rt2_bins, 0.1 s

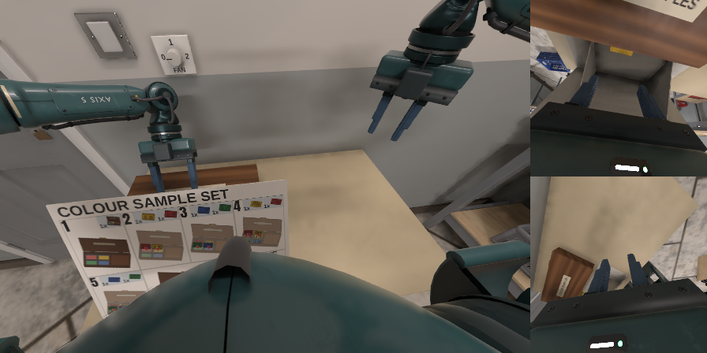R 373 -287 326, 0 1 -100, -71 -71 0, 32. L 407 166 174, -57 -1 -82, 1 -100 0, 70. Base. Head -8 48. Camera 107 -11 522, 66 -9 -74, -14 -99 0

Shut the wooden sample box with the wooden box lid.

1 128 128 128 128 128 128 180 128 128 128 128 128 128 93 128 128 128 128 128
